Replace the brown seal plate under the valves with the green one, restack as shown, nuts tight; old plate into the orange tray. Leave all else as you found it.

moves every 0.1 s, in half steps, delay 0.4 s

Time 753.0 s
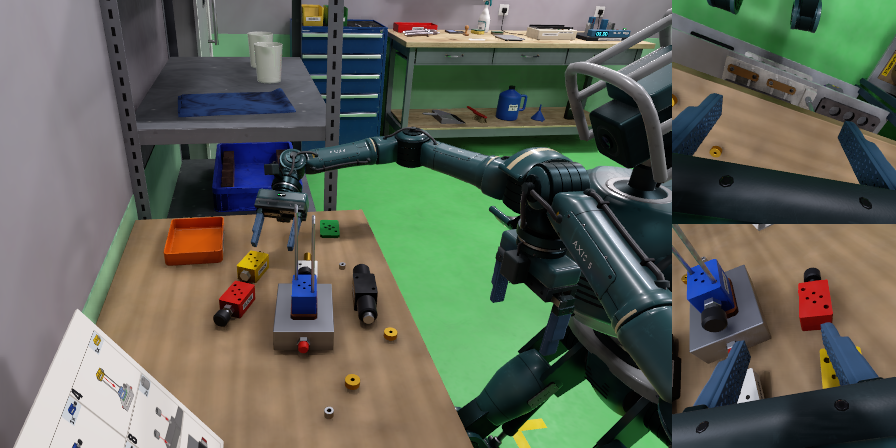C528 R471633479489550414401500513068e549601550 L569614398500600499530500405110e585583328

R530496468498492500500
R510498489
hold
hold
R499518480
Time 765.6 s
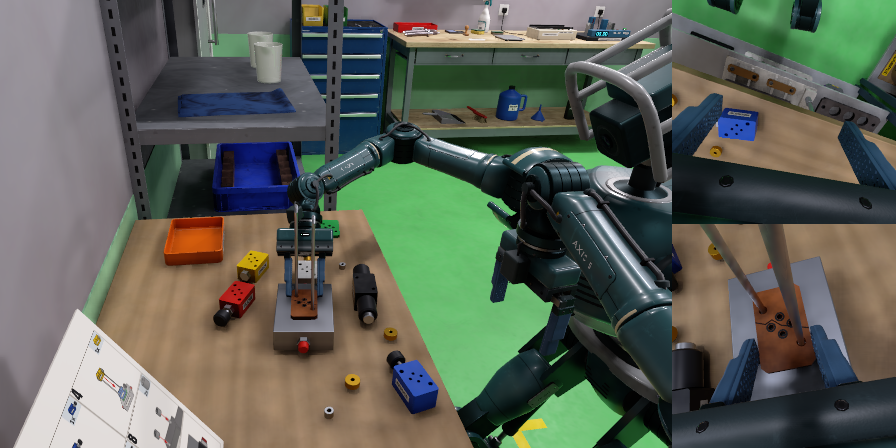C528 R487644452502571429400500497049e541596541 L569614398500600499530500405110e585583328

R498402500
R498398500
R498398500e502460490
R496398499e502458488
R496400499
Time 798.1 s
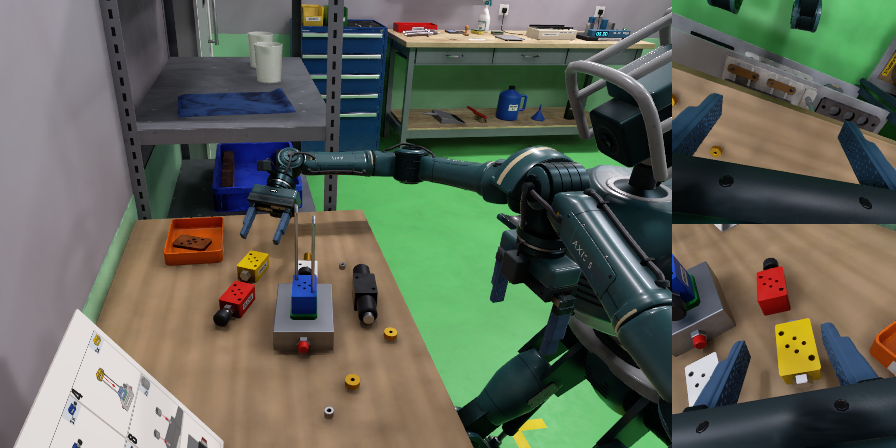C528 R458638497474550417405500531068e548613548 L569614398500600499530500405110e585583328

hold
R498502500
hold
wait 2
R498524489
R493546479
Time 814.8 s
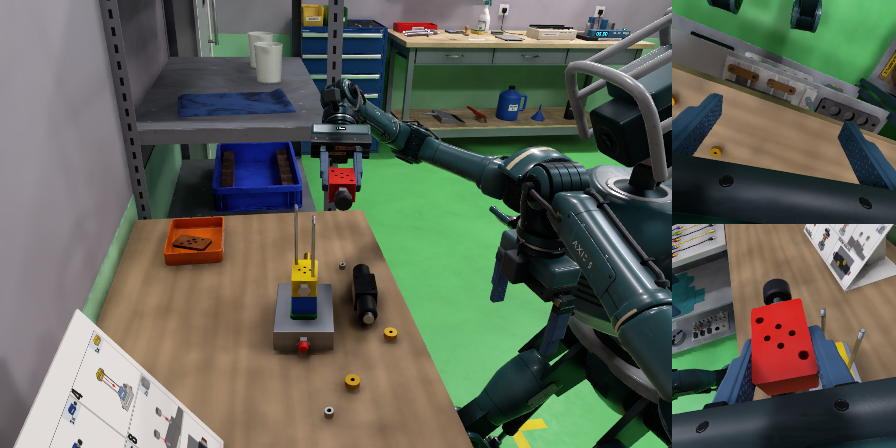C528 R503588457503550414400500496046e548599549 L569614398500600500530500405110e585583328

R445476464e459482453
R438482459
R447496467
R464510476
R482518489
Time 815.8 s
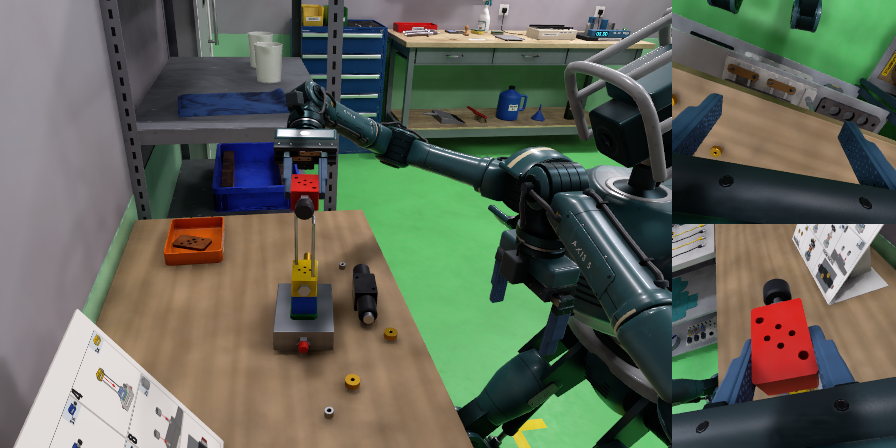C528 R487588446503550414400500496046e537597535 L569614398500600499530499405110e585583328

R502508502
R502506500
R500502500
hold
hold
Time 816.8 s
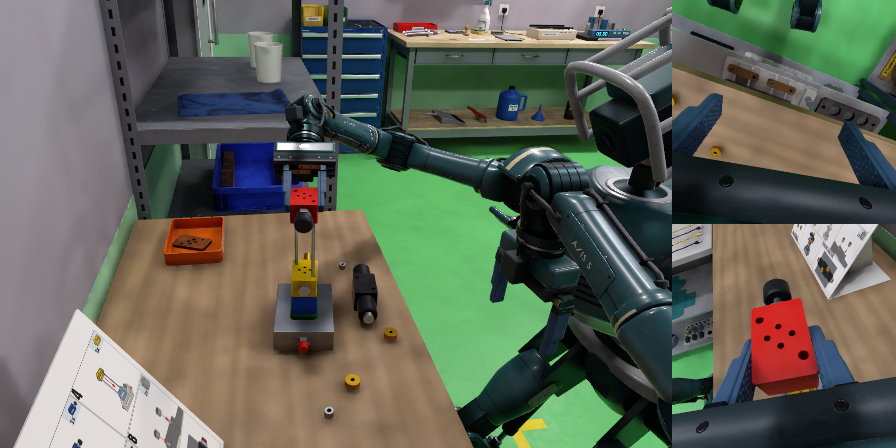C528 R487595446503550414400500496046e538601537 L569614398500600500530500405110e585583328

R502576500
R502556500
R502532500
R500510500
hold
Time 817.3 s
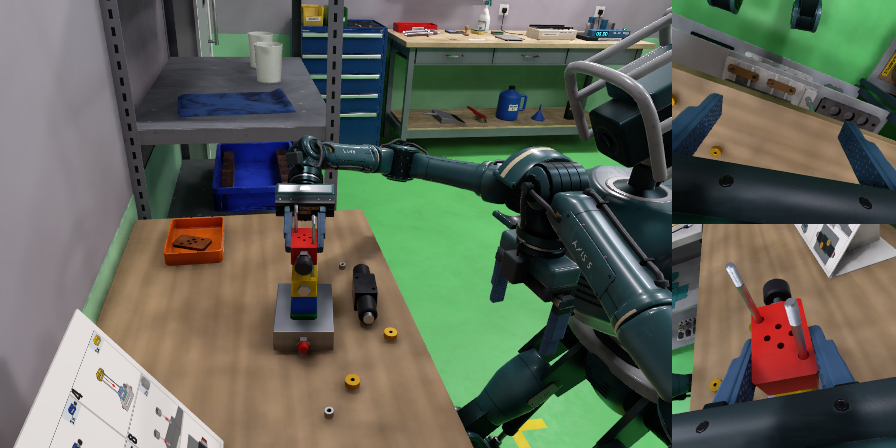C528 R487618446503550413400500496046e541610541 L569614398500600500530500405110e585583328

hold
hold
R500500500500500500522
hold
hold
hold
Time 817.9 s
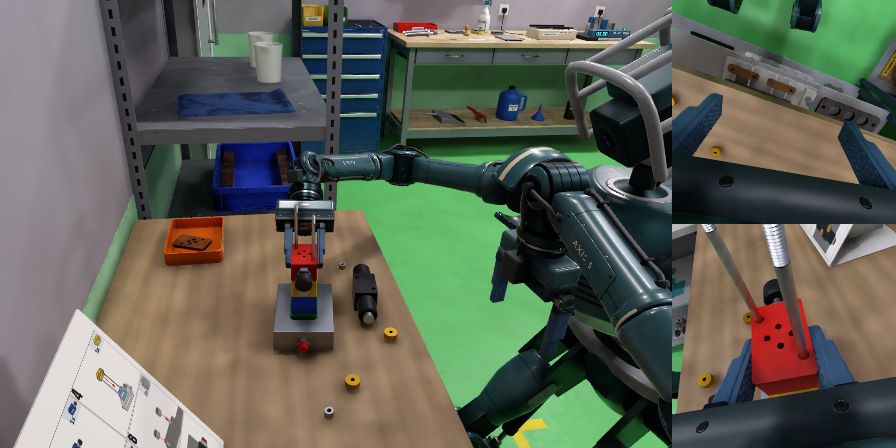C528 R487622446503550413400500496048e542611541 L569614398500600499530500405110e585583328

R502498502
R501484520e505486509
R499470542
R497474566
R496488583
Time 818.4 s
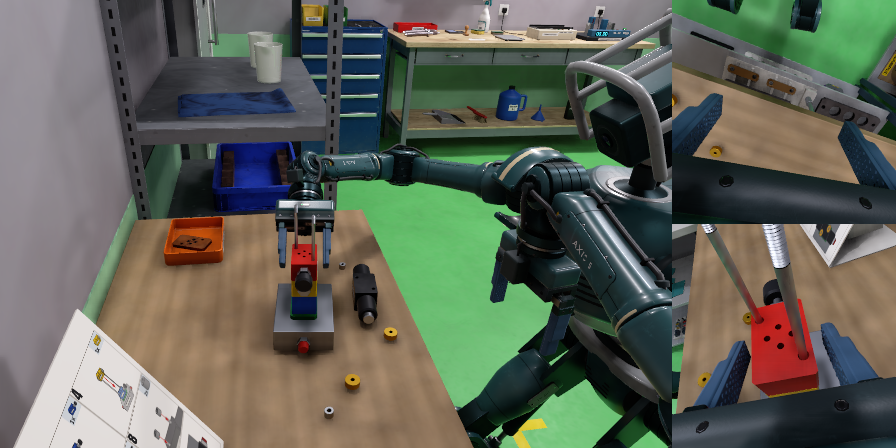C528 R487622447503550413400500496068e542611541 L569614398500600500530500405110e585583328

R497510591
R499528591
R498542587500500498500
R498550583
R499556577
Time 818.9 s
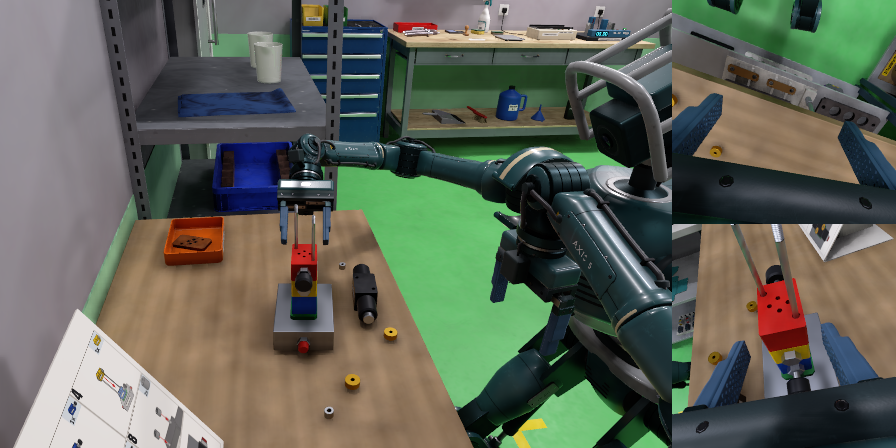C528 R487618464503550413400499497068e548609549 L569614398500600500530500405110e585583328

R498560573
R498560562
R500554551
R499532528
R500510510
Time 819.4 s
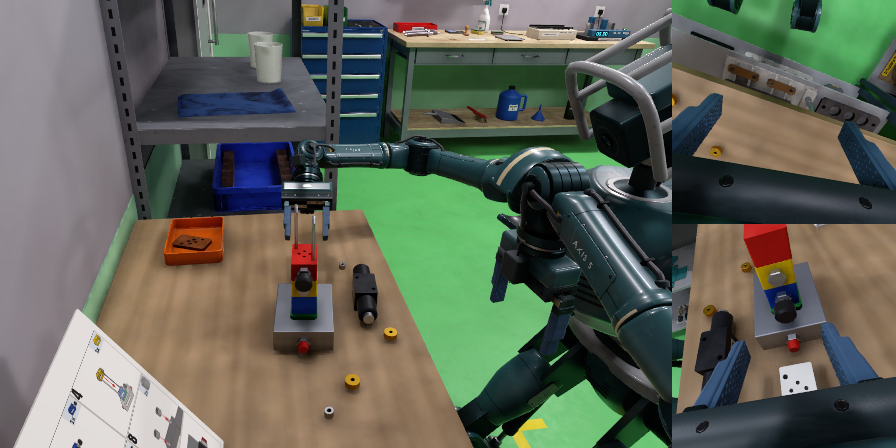C528 R486633488503550413400500497068e556610555 L569614398500600500530500405110e585583328

hold
hold
R500522488
R502544476
R503558470
R502554474
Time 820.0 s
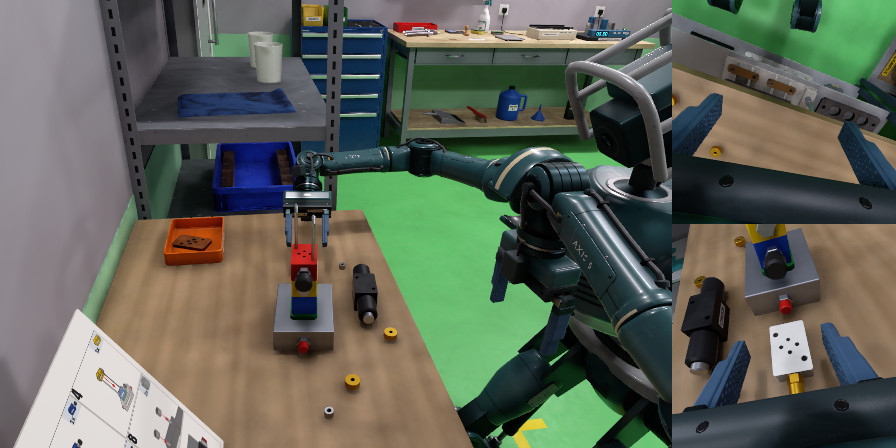C528 R486639493503550413400500497068e558611556 L569614398500600499530500405110e585583328

R502544478e491508492
R501530484
R499514492
hold
hold
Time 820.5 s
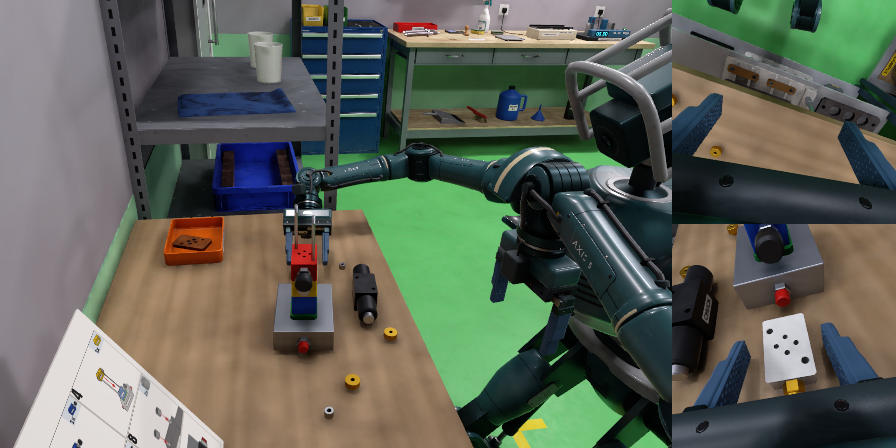C528 R487652487503550413400500496068e557615555 L569614398500600499530500405110e585583328

R500500502500500500460
R500500502500500500460
R500500500500500500460
R500500500500500500460
R500500500500500500460
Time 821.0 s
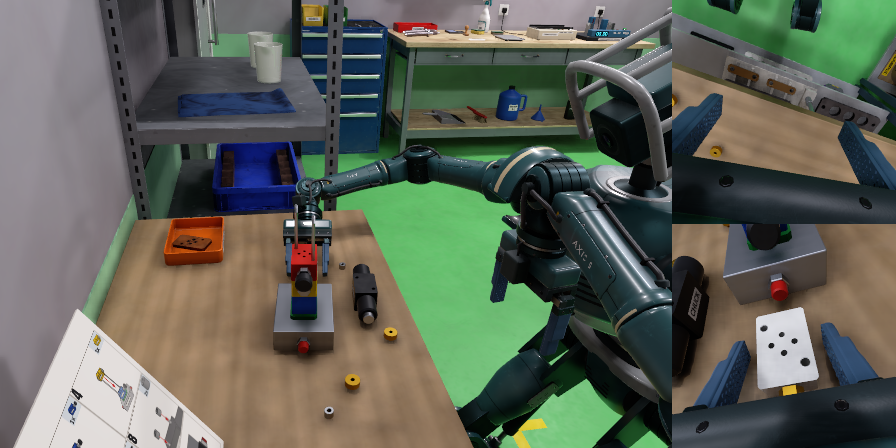C528 R486654486503550413400500497067e556615554 L569614398500600499530500405110e585583328

R500500500500500500490
R500500500500500500490
R500500500500500500490
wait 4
R500476500
R500450498
R504414490
R509394481
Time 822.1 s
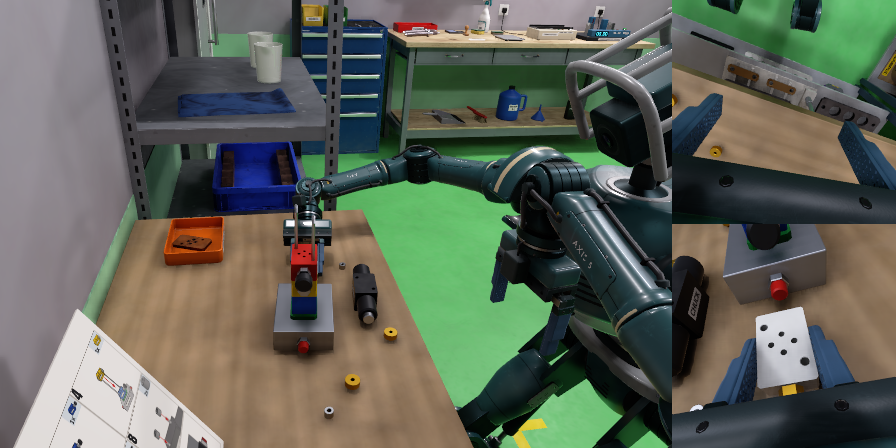C528 R486654486503550413400500497046e556615554 L569614398500600499530500405110e585583328

R515386472
R523392461
R526398454
R529400448
R532404442
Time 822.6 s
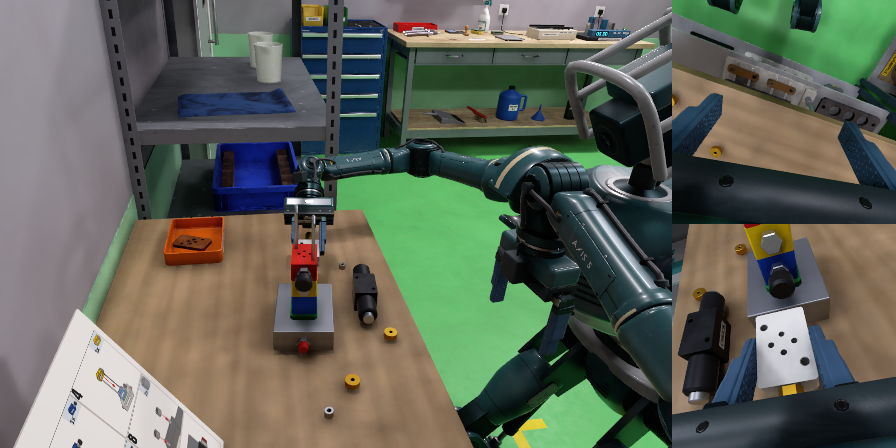C528 R488633482503550414400500497046e557610556 L569614398500600499530499405110e585583328

R532406441
R532406441e476478484
R532406442e473474479
R529414450e469478477
R523424461e476478476
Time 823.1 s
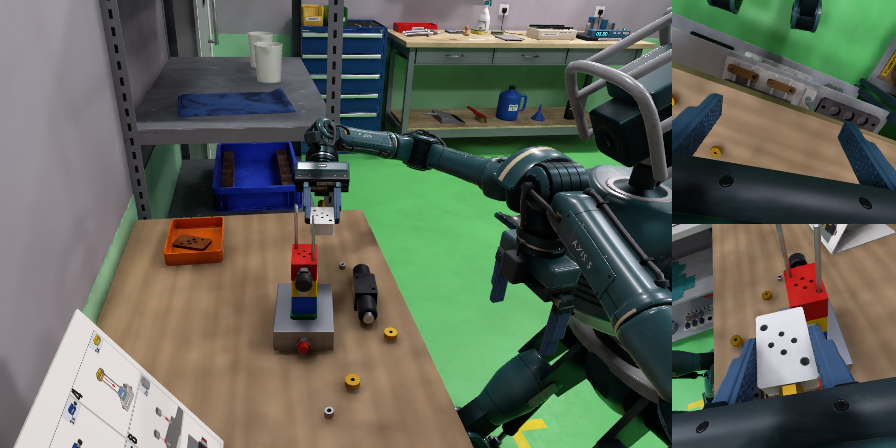C528 R496608468503550414400500497046e554606554 L569614398500600499530499405110e585583328

R512454478
R505482495
hold
R500498502
R500498500
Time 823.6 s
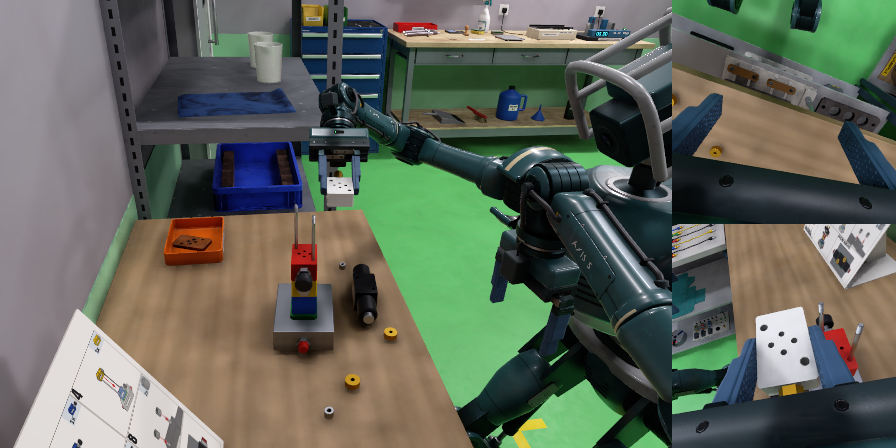C528 R503588456503550414400500497046e547600548 L569614398500600499530500405110e585583328

hold
R491492494
R474482484
R456476470
R441478462
R443492464
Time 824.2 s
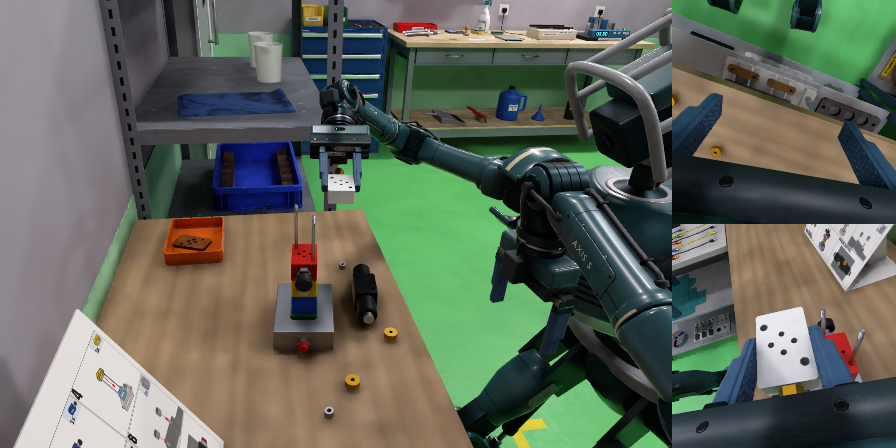C528 R503588456503550413400500497046e547600548 L569614398500600499530500405110e585583328

R456506472
R472516483
R487520494
R496518499500500502500
R500516500
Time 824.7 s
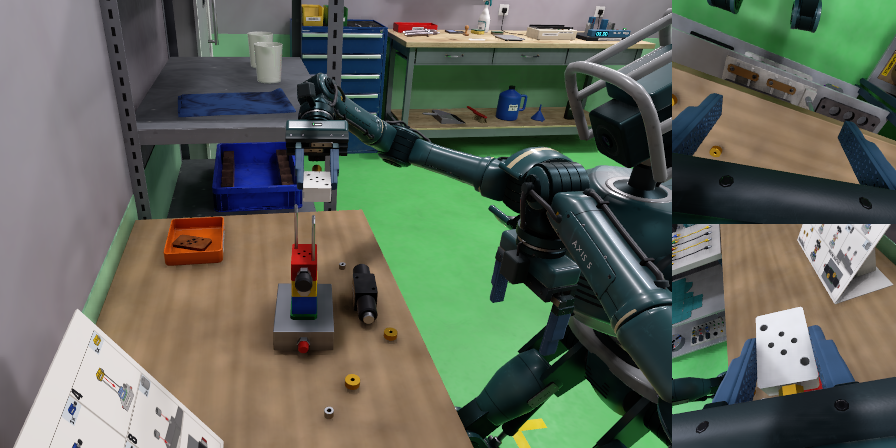C528 R489585447504550414400501496046e537597535 L569614398500600499530499405110e585583328

R502512500
R502512500
R502510502
R502508502
R500508500
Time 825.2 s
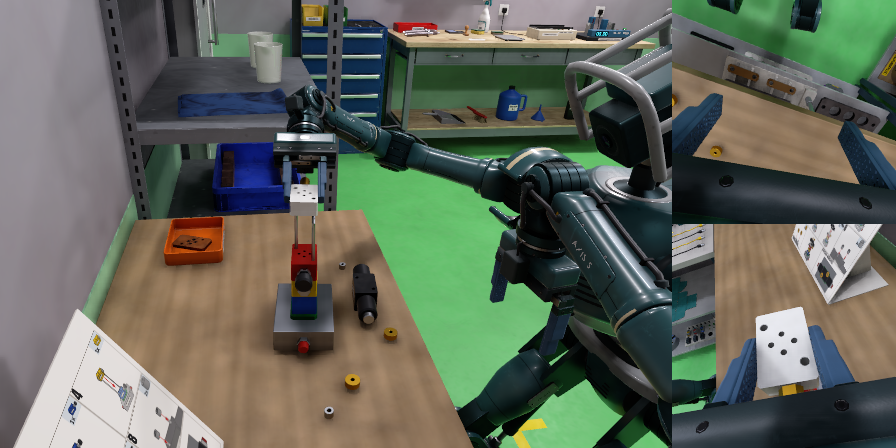C528 R487590446503550414400500496046e537600535 L569614398500600499530500405110e585583328

hold
hold
hold
R502518500
R502542500
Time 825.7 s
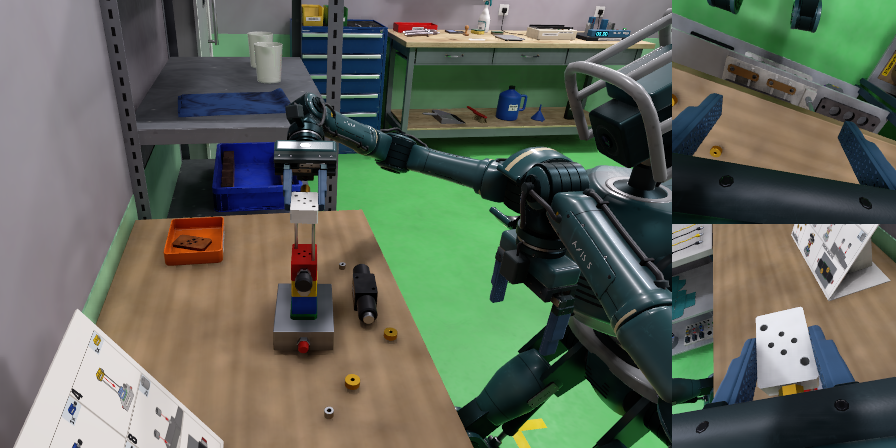C528 R487593446503550414400500496046e537601536 L569614398500600499530500405110e585583328

R500562500
R500568498
R502558500
R500550500
R500534500
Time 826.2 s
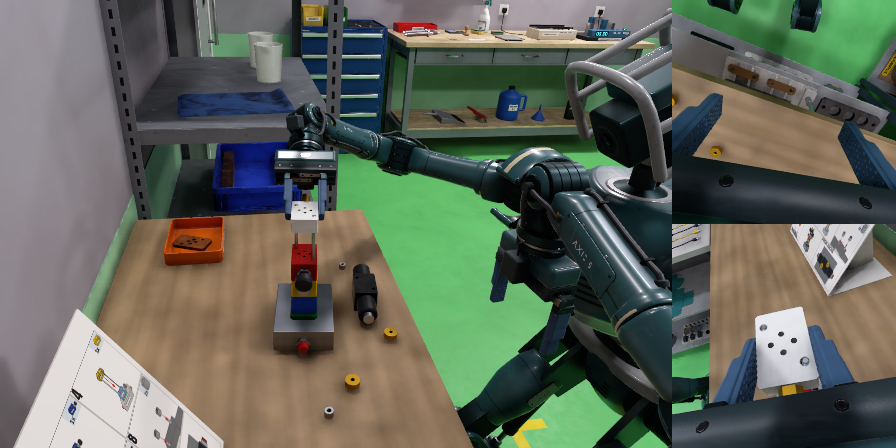C528 R487603446503550414400500496046e538605538 L569614398500600499530500405110e585583328

R502522500
hold
hold
R500504500
hold
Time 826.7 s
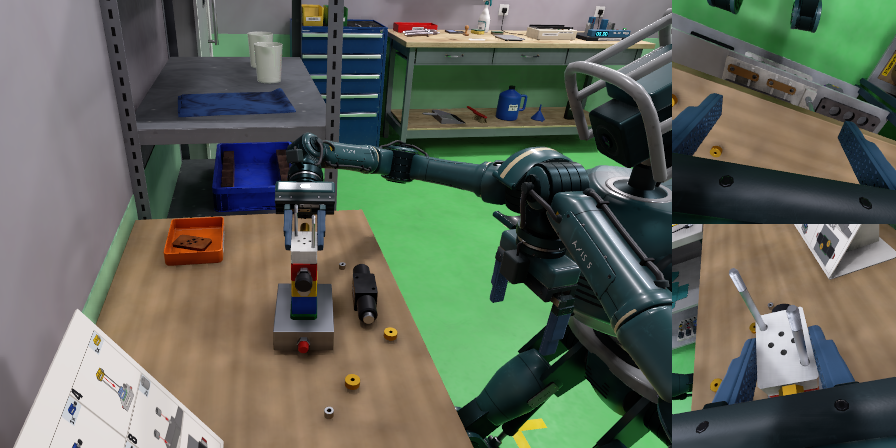C528 R487613446503550413400500497046e540609540 L569614398500600499530500405110e585583328

hold
R500502500
R500502498498500500522
hold
R500500500
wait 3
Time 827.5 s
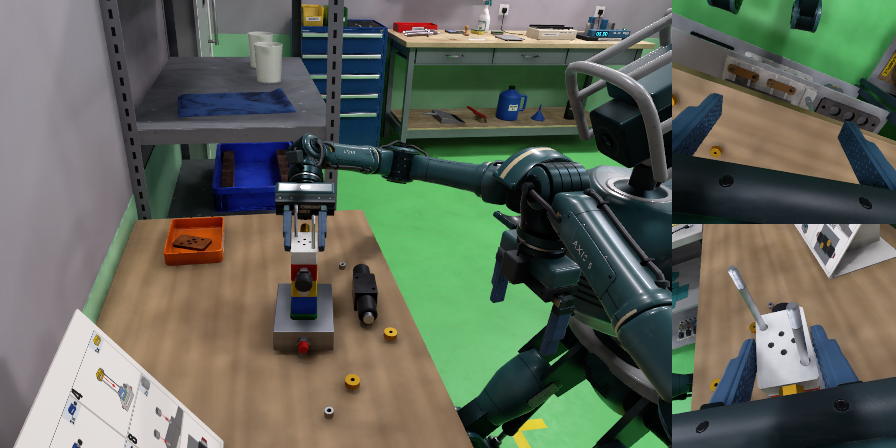C528 R487613446503550413400500496058e540610540 L569614398500600499530500405110e585583328

R499496504502500500500
R498480522e505480509
R498464546506500501500e513474518
R500464575512500500500
R503476590516500501500
R511500591518500501500
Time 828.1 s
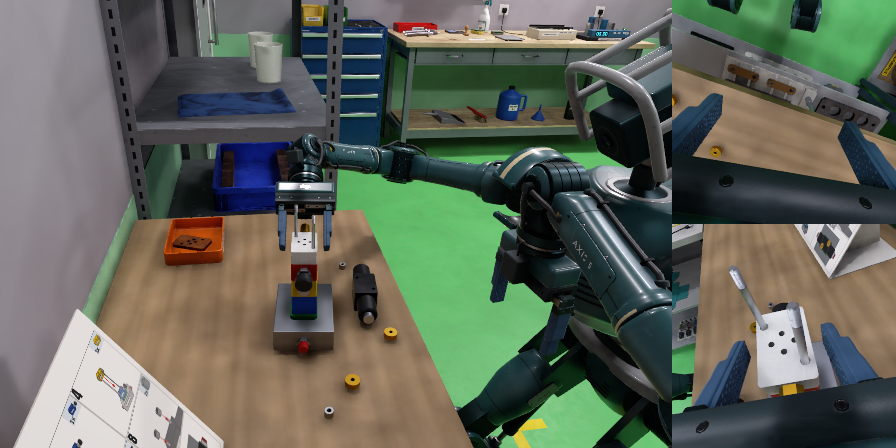C528 R487610449503551414400500496068e541608541 L569614398500600500530500405110e585583328

R521524583520500501500
R538548563520500499500
R554562541518500499500
R566570517518498499500
R573574500520498501500
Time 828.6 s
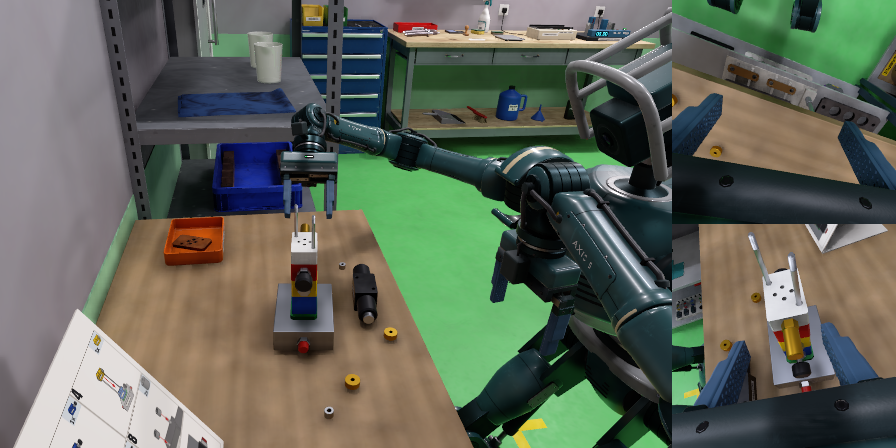C528 R490610472502563423400499497068e548603549 L569614398500600500530500405110e585583328

R575576488522500502500
R573574488520500499500
R562566494516500499500
R549556500514500500500
R528532503
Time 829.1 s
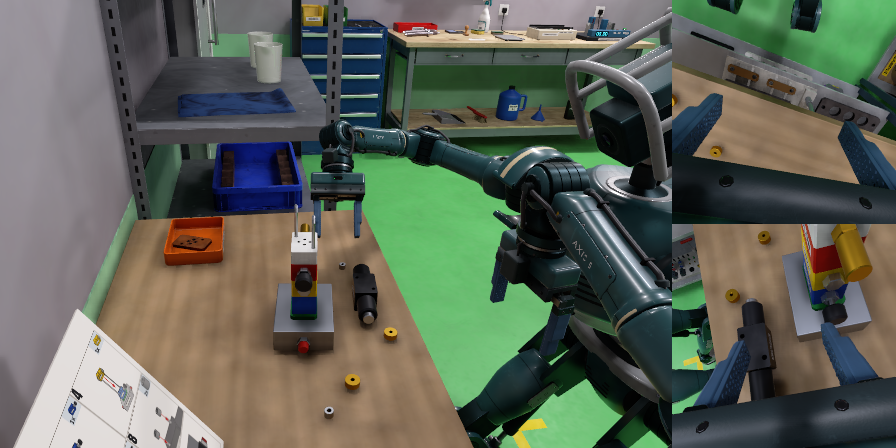C528 R508629474502577436400499497068e560604559 L569614398500600500530500405110e585583328

R510512502
R500502500500498498500
hold
hold
R499522492
